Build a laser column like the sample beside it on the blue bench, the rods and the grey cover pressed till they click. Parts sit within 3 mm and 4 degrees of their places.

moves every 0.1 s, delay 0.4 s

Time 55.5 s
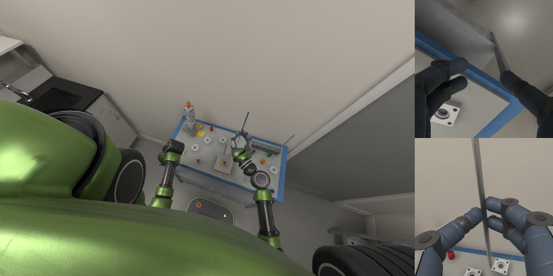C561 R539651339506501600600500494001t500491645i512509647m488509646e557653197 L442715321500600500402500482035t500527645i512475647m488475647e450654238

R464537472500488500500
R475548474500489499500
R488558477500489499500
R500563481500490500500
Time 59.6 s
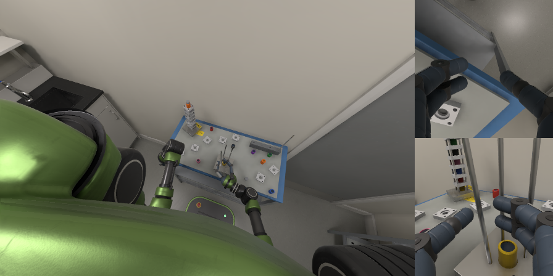C561 R521701320469501595595500531023t500479646i512519647m488520647e557654200 L442715321500600500402500482035t500527645i512475647m488475647e450654238

R500450499
R500442499
R500437499
R500436499501500501500
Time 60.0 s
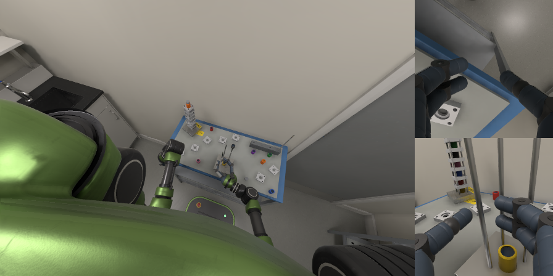C561 R521698320469501595595500531024t500479645i512520647m488520647e557654199 L442715321500600500402500482035t500527645i512475647m488475647e450654238

R500437500
R500442500
R500448500
R500457499
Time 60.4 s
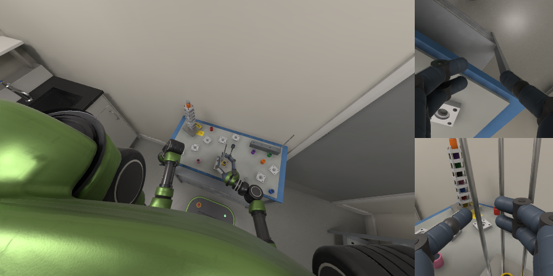C561 R521679320469501595595500531024t500479645i512520646m488520647e557651192 L442715321500600500402500482035t500527645i512475647m488475647e450654238

R500465499
R500475499
hold
hold
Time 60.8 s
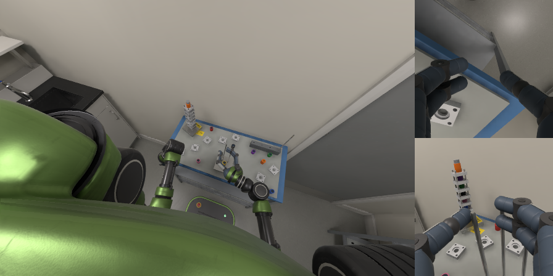C561 R521661320469500595595500531024t500479645i512520646m488520647e557649187 L442715321500600500402500482035t500527645i512475647m488475647e450654238

R500498500
hold
hold
hold
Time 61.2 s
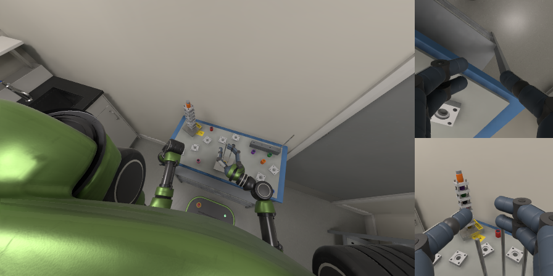C561 R522653320469500595595500531024t500479645i512520646m488520647e557649186 L442715321500600500402500482035t500527645i512475647m488475647e450654238

hold
R489500499
R477500500
R467500500
R465501500
R470505500
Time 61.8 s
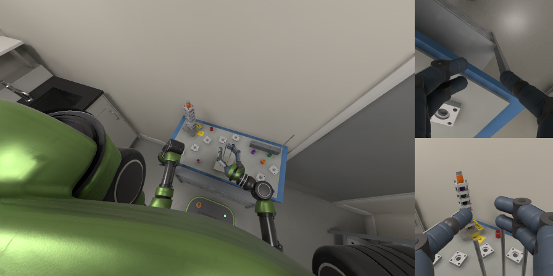C561 R521653320469500595595500531024t500479645i512520646m488520647e557649186 L442715321500600500402500482035t500527645i512475647m488475647e450654238

R477509500
R487511500
R494510500
R501507501
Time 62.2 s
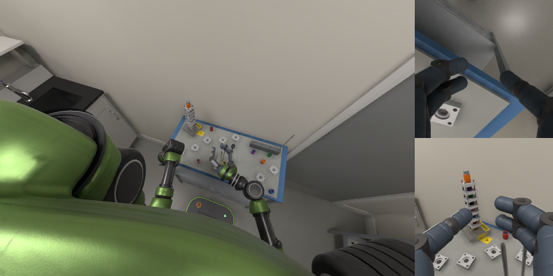C561 R512653320469500595595500531024t500479645i512520646m488520647e564649188 L442715321500600500402500482035t500527645i512475647m488475647e450654238

R506504502
R510503503500500500500
R511504503
R509505503
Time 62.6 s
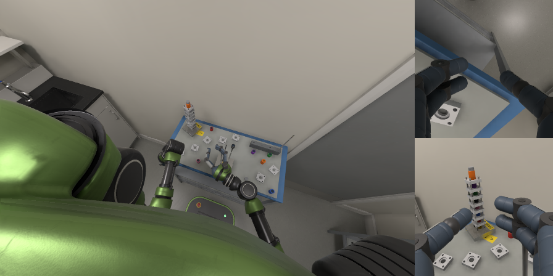C561 R507656320469500595595500531024t500479645i512520646m488520647e568650191 L442715321500600500402500482035t500527645i512475647m488475647e450654238

R506508502
Rm500505501
R503507502m500507501
R503498502m500510502
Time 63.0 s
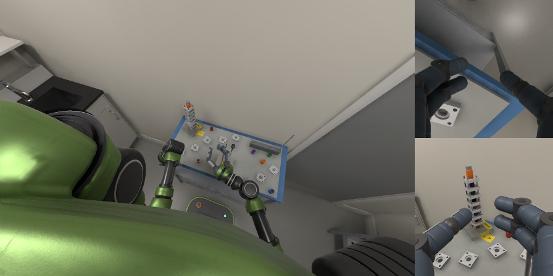C561 R510657321469500595595500531023t500479645i512520646m488517646e566650191 L442715321500600500402500482035t500527645i512475647m488475647e450654238

R504486503m500511502
R508480503m500512502
R511480504m500511502
R510487502m500505501
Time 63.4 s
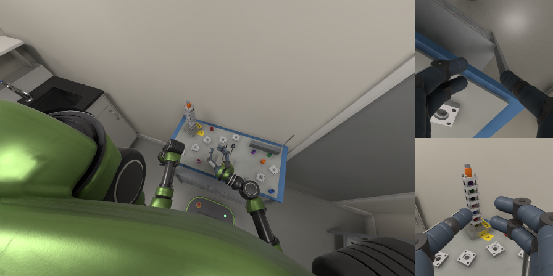C561 R511659322469500595595500531021t500479645i512520646m488514645e566650191 L442715321500600500402501482035t500527645i512475647m488475647e451654239

Rm500498500
R502497500m500495499
hold
hold
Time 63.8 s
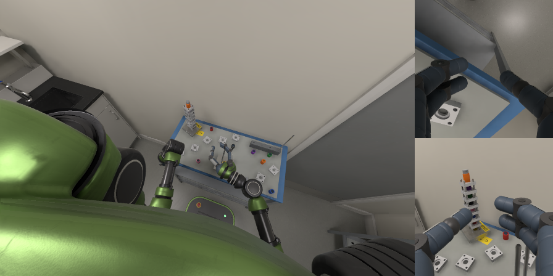C561 R513654322469500595595500531027t500479645i512520646m488525647e564650190 L442715321500600500402500482035t500527645i512475647m488475647e450654238

hold
Rm500499500
R506499501
R518497505
R533497509
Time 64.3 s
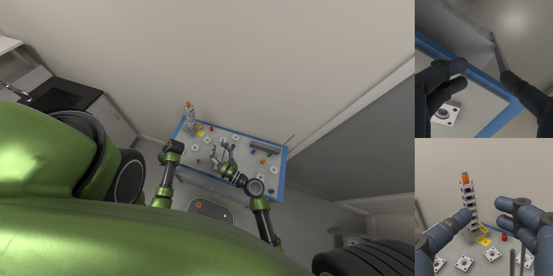C561 R514653323469500595595500531025t500479645i512520646m488521646e563650190 L442715321500600500402500482035t500527645i512475647m488475647e450654238

R547498512
R558503514
R566508514
R570515514500503500500
R572521512500508500500
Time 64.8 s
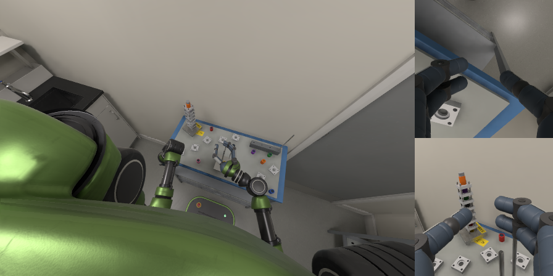C561 R518652324469500595595500531024t500478645i512520646m488520646e559651191 L442715321500600500402500482035t500527645i512475647m488475647e450654238

R570527511500514500500
R568533509500520500500
R564538507500524500500
R562542505500526500500
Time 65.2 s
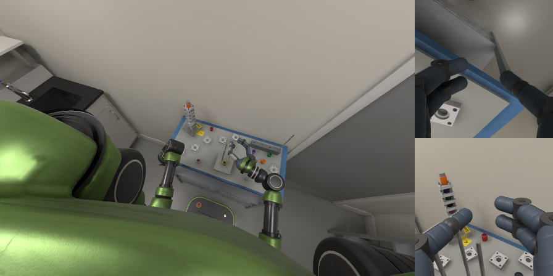C561 R535653328469500595595500531024t500478645i512520646m488520646e549653198 L442715321500600500402500482035t500527645i512475647m488475647e450654238

R559546504499527500500
R558550504499529500500
R556552504499530499500
R555553504499532499500
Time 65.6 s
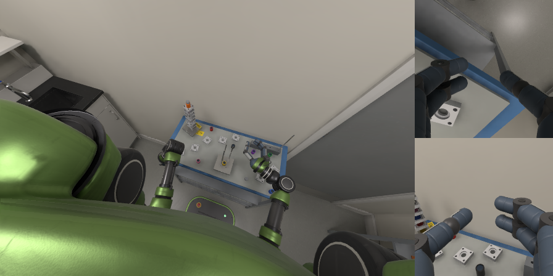C561 R561664332487499599599501514024t500478645i512520646m488520646e545654204 L442715321500600500402500482035t500527645i512475647m488475647e450654238

R553551504499532500500
R551548505499531500500
R547543504499527500500
R542537504498523500500
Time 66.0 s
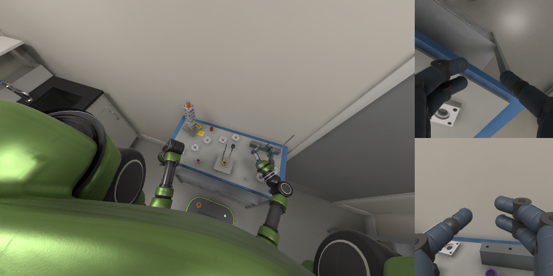C561 R581679335517499599599501483024t500478645i512520646m488520646e545655207 L442715321500600500402500482035t500527645i512475647m488475647e450654238

R536531503498518500500
R529524503499513500500
R520517502500508500500
R511509501500505500500
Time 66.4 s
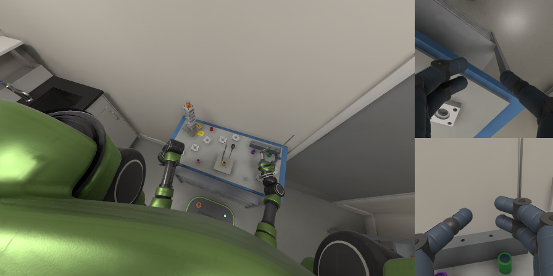C561 R599694336549499587587501451024t500478645i512520646m488520646e549656212 L442715321500600500402500482035t500527645i512475647m488475647e450654238

hold
hold
hold
hold
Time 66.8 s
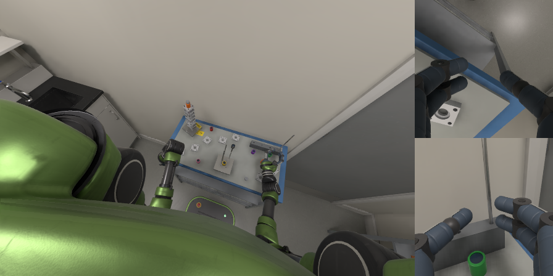C561 R609703337562499578578500438024t500478645i512520646m488520646e553657219 L442715321500600500402500482035t500527645i512475647m488475647e450654238

R505499506
R511499512
R515499516
R515499516
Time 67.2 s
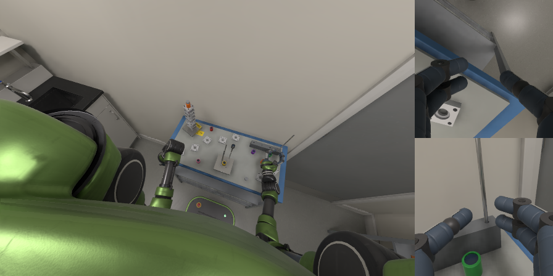C561 R611704337564500577577500436024t500478645i512520646m488520646e553657220 L442715321500600500402500482035t500527645i512475647m488475647e450654238

R513499514
R511499512500500501500
R507499507
hold
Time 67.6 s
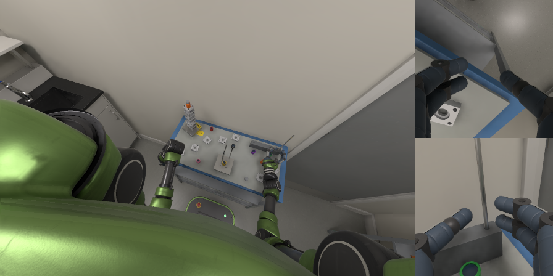C561 R614704341564500577577500436024t500478645i512520646m488520646e555657223 L442715321500600500402500482035t500527645i512475647m488475647e450654238

hold
hold
Rt500504500i500497500m500497500
Rt500505500i500496500m500496500
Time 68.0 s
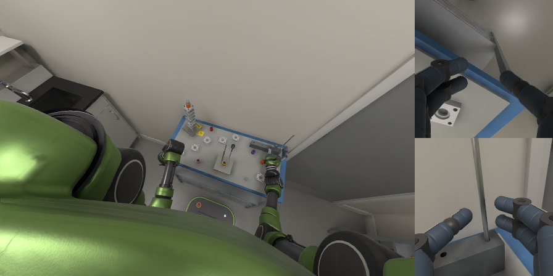C561 R617704345564500577577500436024t500478645i512520646m488520646e558657228 L442715321500600500402500482035t500527645i512475647m488475647e450654238

Ri500496500m500496500
Rt500505500i500496500m500496500
Rt500505500i500496500m500496500
Rt500505500i500496500m500496500
Rt500505500i500496500m500496500
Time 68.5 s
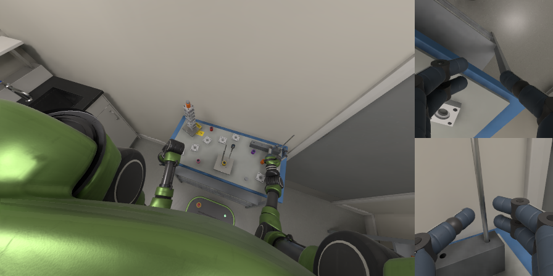C561 R617704345564500577577500436018t500482645i512517646m488517646e558657228 L442715321500600500402500482035t500527645i512475647m488475647e450654238

Rt500505500i500496500m500496500
Rt500505500i500496500m500496500
Rt500501500i500496500m500495500
Rt500502499i500499499m500499499
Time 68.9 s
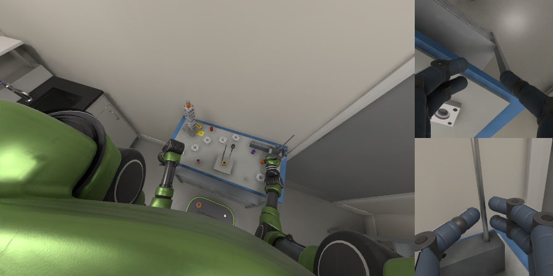C561 R617704345564500577577500436008t500488645i512513646m488513646e558657228 L442715321500600500402500482035t500527645i512475647m488475647e450654238

Rt500505497i500497498m500497498
Rt500509495i500495497m500495497
Rt500509496
Rt500507497i500494498m500494498
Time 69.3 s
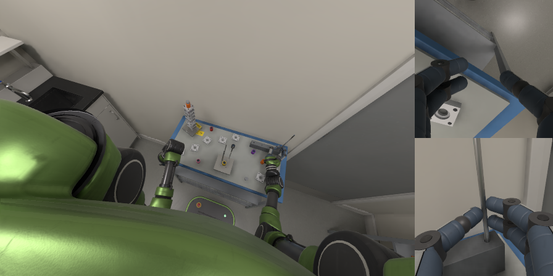C561 R617704345564500577577500436003t500490646i512510647m488510647e558657228 L442715321500600500402500482035t500527645i512475647m488475647e450654238

hold
hold
R499488500
R500476500
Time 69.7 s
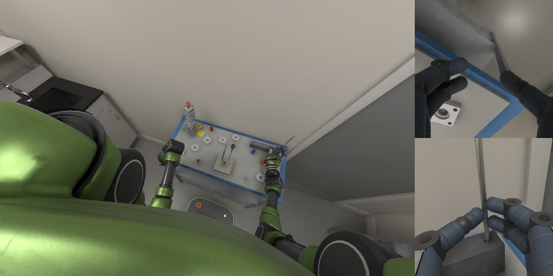C561 R617704345564500577577500436001t500492644i512511646m488510646e558657228 L442715321500600500402500482035t500527645i512475647m488475647e450654238

R499464499
R499460499500499500500
R493465498500498500500
R486473498500496499500
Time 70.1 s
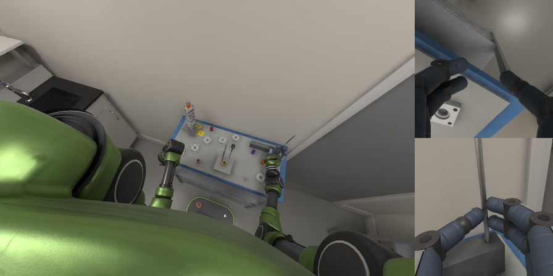C561 R617703345564500577577500436001t500492644i512511646m488510646e558657228 L442715321500600500402500482035t500527645i512475647m488475647e450654238

R471483496500492499500
R459488495501489499500
R446493492501486500500
R437496490501485500500
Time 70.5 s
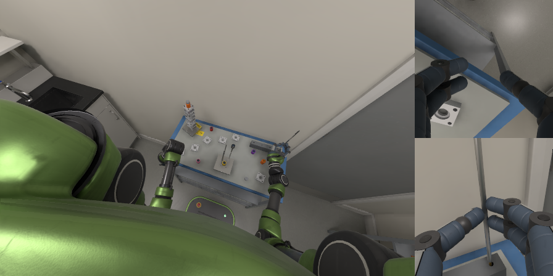C561 R616691345563501578578500437001t500492644i512510646m488510646e555657223 L442715321500600500402500482035t500527645i512475647m488475647e450654238

R432500487500485500500
R431502484500486500500
R432505481500486500500
R432506478500486500500
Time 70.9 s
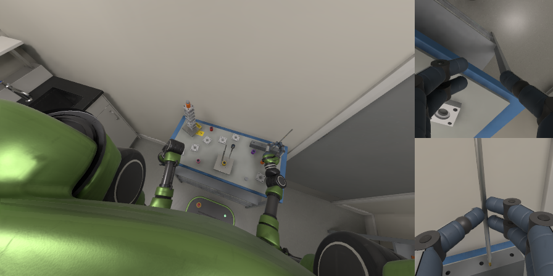C561 R603688344553500584584500447001t500492644i512511646m488510646e552657216 L442715321500600500402500482035t500527645i512475647m488475647e450654238

R434507475501485500500t500506498i500493497m500493497
R435507472501484500500
R437506468501484500500
R438505465500483500500
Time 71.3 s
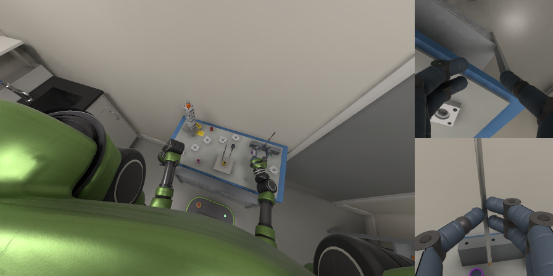C561 R580689339540501592592500460001t500492644i512511646m488510646e550655206 L442715321500600500402500482035t500527645i512475647m488475647e450654238

R440505463500482499500
R442506465500482499500
R447509471500484500500
R452511478500485500500
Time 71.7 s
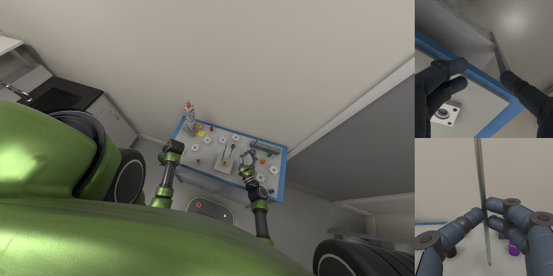C561 R559691330524500597597500476001t500492645i512510646m488510646e552653196 L442715321500600500402500482035t500527645i512475647m488475647e450654238

R461512486500488500500
R469512492500491500500
R480508496
hold
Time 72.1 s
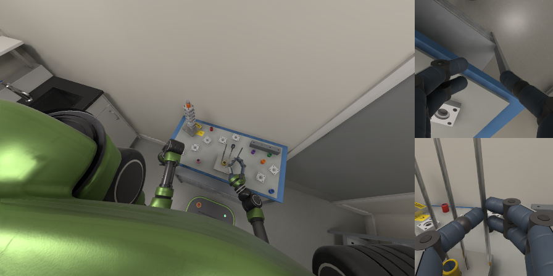C561 R542693320507500600600500493001t500492645i512510646m488510646e557650189 L442715321500600500402500482035t500527645i512475647m488475647e450654238

hold
R499500500
hold
hold
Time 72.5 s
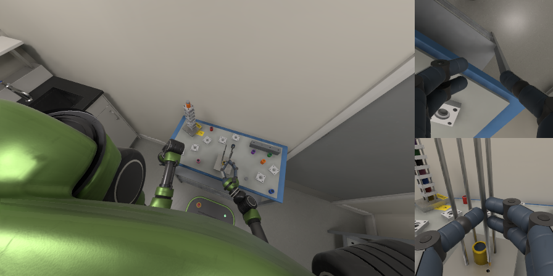C561 R530697316496500600600500504001t500492645i512510646m488510646e563650190 L442715321500600500402500482035t500527645i512475647m488475647e450654238

hold
hold
hold
R500500500
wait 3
R500500499
R500500498
R500501498
R500502498
R500505499
R500507499
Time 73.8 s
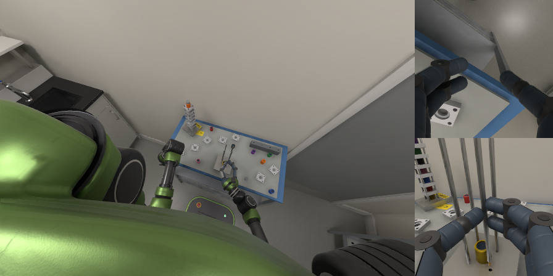C561 R530697317495500600600500505001t500492645i512510646m488510646e563650190 L442715321500600500402500482035t500527645i512475647m488475647e450654238

R500508499
R500508500
R500506500
hold
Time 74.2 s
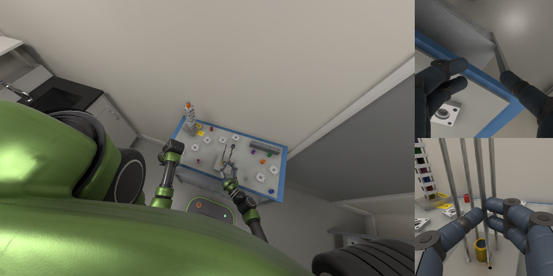C561 R530698316495500600600500505001t500492645i512510646m488510646e563650190 L442715321500600500402500482035t500527645i512475647m488475647e450654238

R500502499
hold
hold
hold
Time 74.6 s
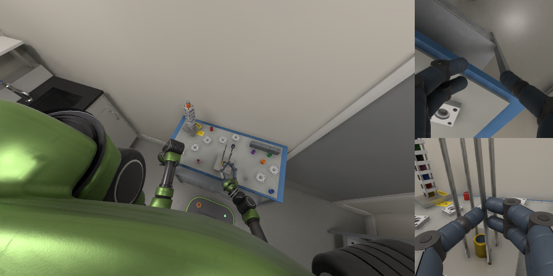C561 R530700316495500600600500505001t500492645i512510646m488510646e563651192 L442715321500600500402500482035t500527645i512475647m488475647e450654238

Rt500503499i500497499m500497499
Rt500499500i500499500m500499500
Rt500499500i500502500m500502500
Rt500497500i500503500m500503500
Rt500497500i500504500m500504500
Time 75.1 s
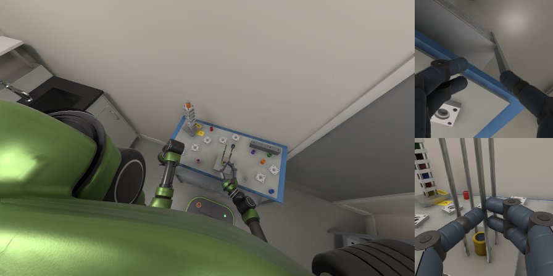C561 R530701316495500600600500505001t500492645i512510646m488510646e563651192 L442715321500600500402500482035t500527645i512475647m488475647e450654238

Rt500491500i500508500m500508500
Rt500491500
hold
hold
